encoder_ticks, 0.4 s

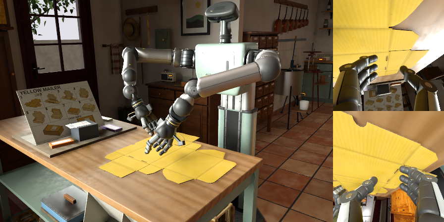R joints 102 51 -118 106 -50 26 -57, 478 -164 63, -16 49 -86, -91 -42 -7, 50, tips 0 -35 145, 23 33 147, 0 33 147, -23 33 147. L joints 92 27 -106 82 -41 11 -31, 658 12 68, 20 -52 -83, 98 5 20, 50, tips 0 35 145, 23 -33 146, 0 -33 146, -23 -33 146. Torso joints 724. Base. Camera 1420 765 510, -72 -64 -25, -66 75 -3
3209,2627,702,3256,1478,2347,1396,50,0,-35,145,23,33,147,0,33,147,-23,33,147,3090,2358,841,2977,1578,2172,1691,50,0,35,145,23,-33,146,0,-33,146,-23,-33,146,724,0,0,2048

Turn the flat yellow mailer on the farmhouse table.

3225,2628,688,3392,1435,2347,1352,49,0,-34,145,23,33,147,0,33,147,-23,33,147,3068,2266,850,2782,1605,2157,1716,50,0,36,145,23,-33,146,0,-33,146,-23,-33,146,724,0,0,2048
